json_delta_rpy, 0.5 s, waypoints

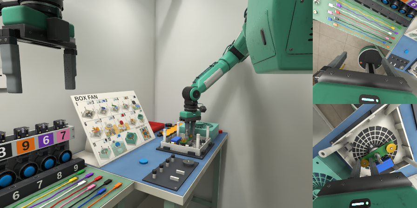R 343 -448 56, 0 1 -100, 57 82 1, 26. L 529 228 322, 0 0 -100, 0 -100 0, 110. Base. Camera 228 511 336, 29 -95 -13, -96 -30 1

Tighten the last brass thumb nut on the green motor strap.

{"right": {"position": {"x": -0.6, "y": -0.5, "z": -0.4}, "rotation": {"roll": -0.1, "pitch": 0.1, "yaw": -14.2}, "grip": 0.00}, "left": {"position": {"x": -0.2, "y": 0.4, "z": 0.0}}, "base": {"forward": -0.2, "left": -0.3, "turn_left": 0.0}}
